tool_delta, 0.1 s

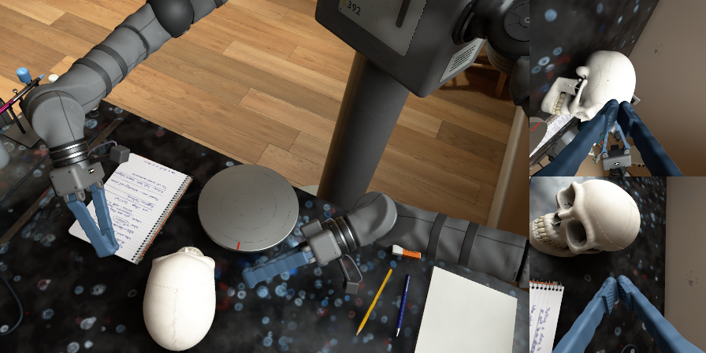R -243 753 353, 31 70 -65, -9 -66 -75, 0. L 16 765 309, -89 30 -33, -8 -83 -54, 0. Camera 1663, 4 82 57, 100 -5 0

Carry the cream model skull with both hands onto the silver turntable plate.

R500499505500500500501 L501497503500500500501
